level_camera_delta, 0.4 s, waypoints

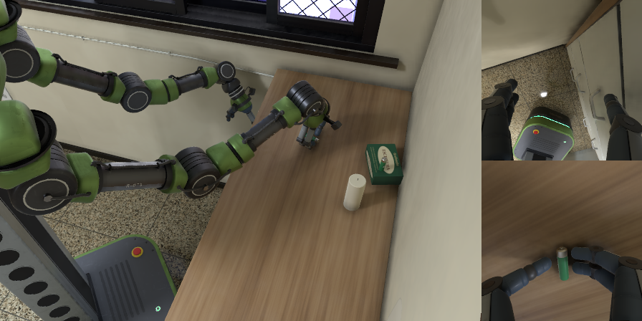R 172 1004 903, 1 100 0, -63 1 -78, 26, tips 0 -22 129, 12 21 130, -12 21 130. L -49 1211 1184, 6 100 0, 76 -4 -65, 126, tips 0 75 145, 12 -74 147, -12 -74 147. Camera 1869, -4 77 64, 100 5 0

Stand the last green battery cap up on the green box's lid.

R500500500500500500490t500505500i500495500m500495500 L500500500
